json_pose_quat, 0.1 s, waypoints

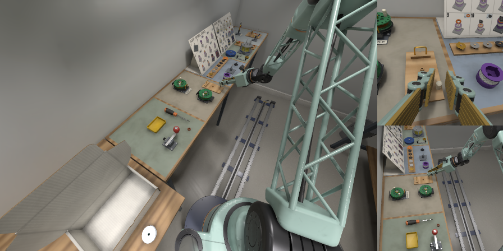R 978 49 65, 53 59 -61, 74 -67 0, 25. Base. Camera 52 218 725, 57 7 -82, 12 -99 0
{"arm": {"position": [0.978, 0.049, 0.065], "rotation": [0.180, -0.820, -0.365, -0.401], "gripper": 0.025}, "base": [0.000, 0.000, 0.000]}

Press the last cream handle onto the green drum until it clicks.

{"arm": {"position": [0.984, 0.054, 0.043], "rotation": [0.180, -0.819, -0.368, -0.401]}, "base": [0.000, 0.000, -0.001]}
